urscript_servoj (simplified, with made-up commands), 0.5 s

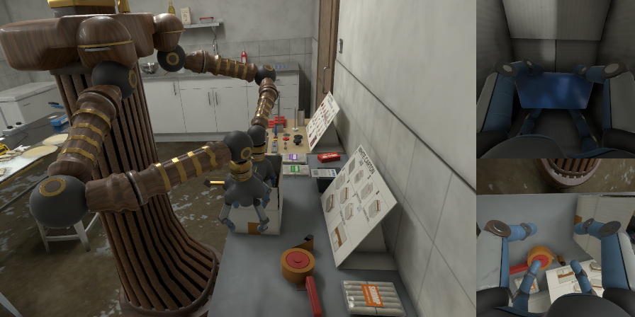R joints 86 69 -101 128 78 -84 -2, 484 -326 961, 0 26 -97, 70 69 18, 104, tips 0 -62 179, 62 0 179, 0 62 179, -62 0 179. L joints 26 76 -119 114 64 -70 142, 480 11 819, -1 0 -100, -70 -72 0, 109, tips 0 61 178, 54 9 177, -6 -67 178, -67 -9 178. Torso joints 411. Base. Camera 629 -1102 1544, -18 88 -43, 98 17 -7
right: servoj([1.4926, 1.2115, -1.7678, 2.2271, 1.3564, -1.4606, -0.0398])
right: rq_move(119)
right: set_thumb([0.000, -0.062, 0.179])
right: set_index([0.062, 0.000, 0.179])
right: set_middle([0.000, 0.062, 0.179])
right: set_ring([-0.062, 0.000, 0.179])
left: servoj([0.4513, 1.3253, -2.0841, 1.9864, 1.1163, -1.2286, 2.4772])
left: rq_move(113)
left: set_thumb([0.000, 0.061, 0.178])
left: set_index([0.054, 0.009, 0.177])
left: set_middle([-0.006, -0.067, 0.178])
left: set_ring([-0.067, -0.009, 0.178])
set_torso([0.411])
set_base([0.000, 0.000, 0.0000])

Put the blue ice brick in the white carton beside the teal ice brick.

left: servoj([0.4525, 1.3027, -2.0992, 1.9669, 1.0891, -1.2160, 2.4723])
left: rq_move(105)
left: set_thumb([0.000, 0.064, 0.177])
left: set_index([0.057, 0.009, 0.177])
left: set_middle([-0.007, -0.070, 0.178])
left: set_ring([-0.071, -0.009, 0.178])
set_base([0.000, 0.000, 0.0002])
